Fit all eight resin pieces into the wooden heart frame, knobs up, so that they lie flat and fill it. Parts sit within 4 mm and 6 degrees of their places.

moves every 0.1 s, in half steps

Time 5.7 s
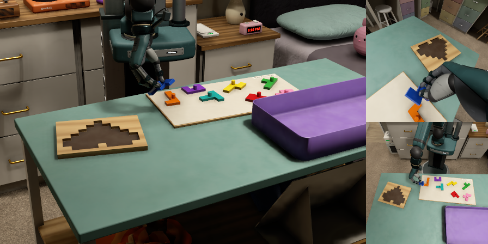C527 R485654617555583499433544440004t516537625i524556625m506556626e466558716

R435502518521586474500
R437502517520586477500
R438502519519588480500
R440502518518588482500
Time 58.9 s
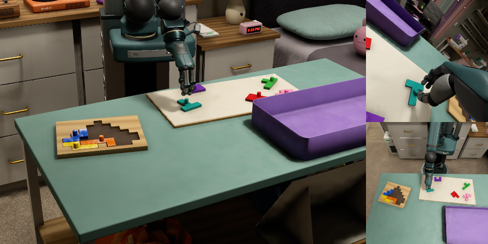C527 R504663623500600500529500404021t515529624i524564625m506565625e472558718

R500502500
R503514501
R505528502500498500500
R505532502
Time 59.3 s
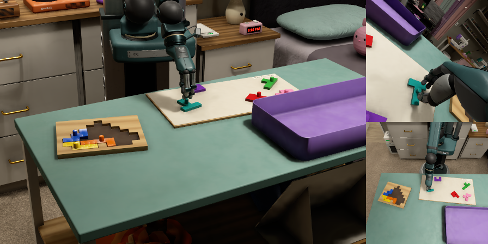C527 R505667624500600500530500404021t515529624i524564625m506565625e472559716

R505526502t500503500i500497500m500497500
R503518501m500499500
R501514502t500504500i500495500m500496500
Rt500504500i500494500m500496500
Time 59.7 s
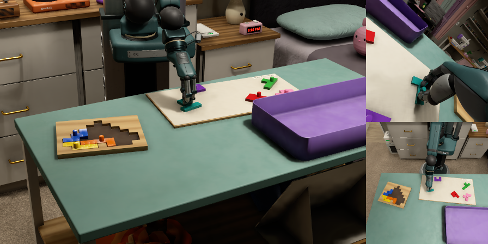C527 R506670624500600500530500405015t516532624i524561626m506563625e473560714

Rt500504500i500494500m500496500
Rt500504500i500494500m500495500
Rt499504500i500494499m500496500
Rt499500500i499498499m500495500
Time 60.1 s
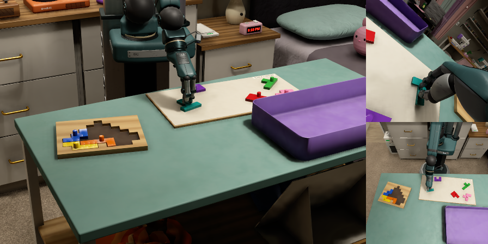C527 R506670624500600500530500405006t515535624i525555626m506557625e473560714

Ri499498500m501500500
Rt501505498i499498499m500499499
Rt501509498i499496499m500498499
Rt501507498i499497499m499498499
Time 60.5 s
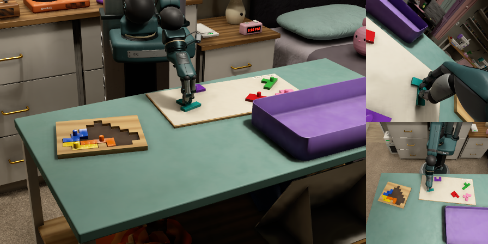C527 R506670624500600500530500405004t515536624i524554626m506557625e473560714

R500498500
R500488500i499496499m500497499
R498474496
R489458490500502500500
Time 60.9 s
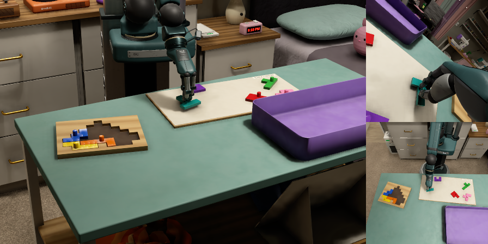C527 R505668624500600500530500405004t515536624i524554626m506557625e473559715

R473450482500506500500
R446464462500514500500m500497498
R421482443500520500500
R402494425500524500500t501506498
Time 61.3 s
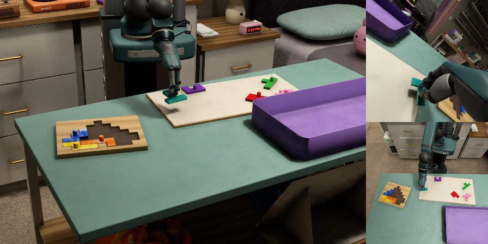C527 R493660614500600500519500402004t515536624i524554626m507557625e470559715

R392498419500524500500t501507498
R385502418500524500500i499496498
R384502416500524500500
R381500415498524501500
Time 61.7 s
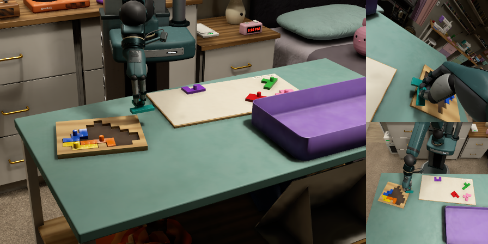C527 R470660596501600501501501400004t515536624i524553625m507557625e464565704

R382500417498522501500
R387504421498520501500
R396508428498518501500
R417520442498514501500
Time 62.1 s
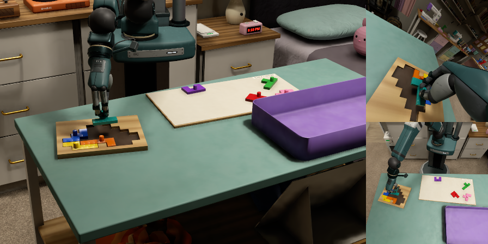C527 R448661579502600501487501401004t515536624i524553625m507557625e457574691

R442532459498508501500
R470532479498504501500
R488524493
hold
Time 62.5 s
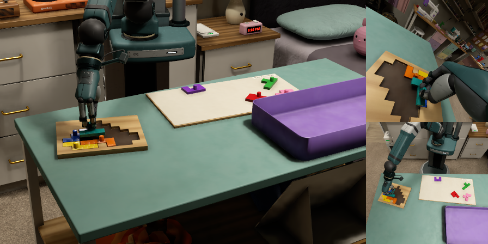C527 R442667575501600500485500401004t515536624i524553625m507557625e454581685

R498504501
hold
hold
R500504500495504498500
R502506499491508495500
